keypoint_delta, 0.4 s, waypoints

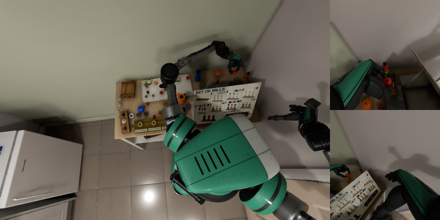R 433 632 217, -32 84 44, 90 13 42, 96, tips 15 -12 123, 21 106 124, 4 106 125, -13 107 122, -28 104 102. L 369 849 582, 15 89 -43, -94 0 -34, 13, tips 15 -26 125, 15 -64 125, 6 -44 67, -9 -41 60, -22 -40 54. Base. Camera 1070, -9 93 36, 100 9 0

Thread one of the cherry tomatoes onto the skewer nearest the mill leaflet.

R500500500t500500500 L506503488511500503487500495t501490498i501508498m500499498r499499498l500500498 B500500500
